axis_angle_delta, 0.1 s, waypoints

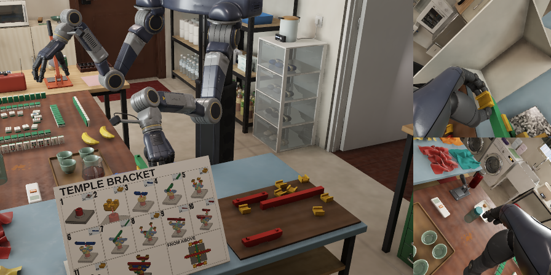R 521 -281 319, 0 0 -100, 100 0 0, 96, tips 15 -12 123, 21 106 124, 4 106 125, -13 107 122, -28 104 102. L 601 402 170, 0 2 -100, -39 -92 -2, 25, tips 14 -27 124, 24 -68 125, 6 -68 125, -10 -43 56, -22 -42 51. Base. Camera 1340 1281 837, -67 -61 -42, -68 73 1

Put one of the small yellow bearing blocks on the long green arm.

right position: 0.0 0.1 0.0
left position: 0.0 0.0 0.0; rotation: 0.88 -0.09 -0.47 0.5; gripper: 3.0; thumb: 0.0 0.2 0.0; index: 0.0 -0.3 0.0; middle: 0.0 -0.3 0.0; ring: 0.0 0.0 0.0; little: 0.1 0.1 0.1
base: 0.0 0.0 0.0
